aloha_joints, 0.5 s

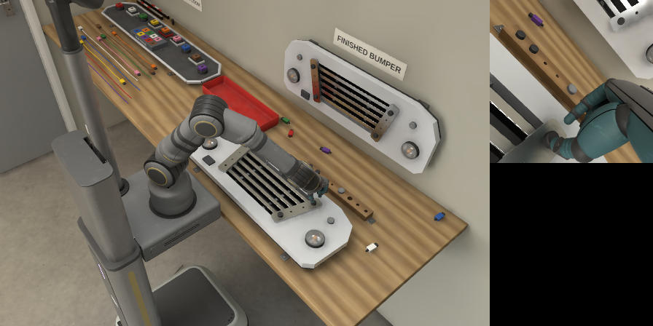R joints 62 27 17 110 48 27 -89, 429 -267 87, 0 1 -100, 100 1 0, 12, tips 13 22 104, 12 56 105, 5 36 62. Torso joints 573. Base. Camera -324 -861 1162, 44 56 -70, 79 -62 0
[1.076, 0.471, 0.292, 1.916, 0.846, 0.473, -1.561, 0.15, 0.013, 0.022, 0.104, 0.012, 0.056, 0.105, 0.005, 0.036, 0.062, 0.573, 0.000, 0.000, 0.000]

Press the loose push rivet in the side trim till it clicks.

[1.050, 0.522, 0.292, 1.875, 0.838, 0.449, -1.548, 0.15, 0.013, 0.022, 0.104, 0.013, 0.056, 0.105, 0.005, 0.036, 0.062, 0.573, 0.000, 0.000, 0.000]
